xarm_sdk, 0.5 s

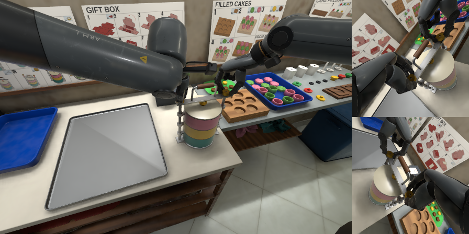R 544 -237 222, 0 0 -100, 71 70 0, 18, tips 16 30 123, 25 65 124, 6 65 124, -13 40 64. L 522 -75 223, 0 1 -100, -96 28 0, 20, tips 17 -28 123, 25 -64 124, 6 -65 124, -13 -40 65. Base. Head -7 43. Camera 132 -11 512, 72 -9 -69, -12 -99 0
right.set_servo_cartesian([544.0, -237.5, 221.9, 180.0, -0.2, 134.7])
right.set_gripper_position(162)
right.move_thumb(16.2, 30.3, 122.8)
right.move_index(25.2, 65.0, 124.2)
right.move_middle(5.6, 65.2, 123.6)
right.move_ring(-13.1, 40.1, 64.0)
left.set_servo_cartesian([522.2, -74.8, 223.0, 179.9, 0.5, -106.4])
left.set_gripper_position(174)
left.move_thumb(17.0, -28.0, 123.4)
left.move_index(25.0, -63.7, 123.8)
left.move_middle(5.6, -64.5, 124.1)
left.move_ring(-13.1, -40.2, 65.2)
base.move(0.0, 0.0, 0.0)
head.move(-7.0, 43.5)

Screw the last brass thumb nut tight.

right.set_servo_cartesian([545.2, -236.6, 222.8, 179.7, 0.0, 118.9])
right.set_gripper_position(24)
right.move_thumb(20.2, 59.5, 111.8)
right.move_index(24.1, 48.8, 119.3)
right.move_middle(5.6, 51.1, 118.6)
right.move_ring(-13.2, 40.1, 59.3)
left.set_servo_cartesian([523.1, -74.7, 223.4, 180.0, 0.4, -106.4])
left.set_gripper_position(28)
left.move_thumb(19.0, -52.7, 115.1)
left.move_index(24.0, -52.3, 120.8)
left.move_middle(5.6, -52.4, 119.1)
left.move_ring(-13.2, -40.2, 59.3)
base.move(0.1, 0.0, 0.0)
